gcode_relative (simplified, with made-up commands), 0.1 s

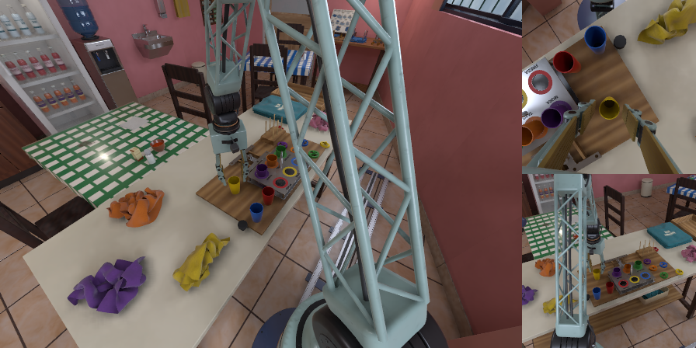R 643 63 104, 0 0 -100, 11 99 0, 68. Base. Head -22 44. Camera 55 179 700, 66 -27 -70, -38 -93 0

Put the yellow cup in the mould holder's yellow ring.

G91 G1 X0.1 Y-0.2 Z-3.9
